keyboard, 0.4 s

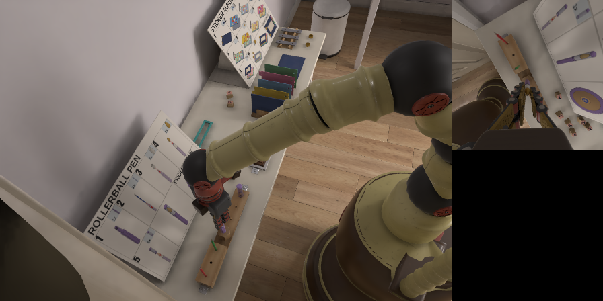R -118 857 348, -1 100 1, -70 -1 71, 11. Camera 997, -9 83 56, 99 11 0

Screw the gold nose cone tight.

> d1 w1 e44 x3
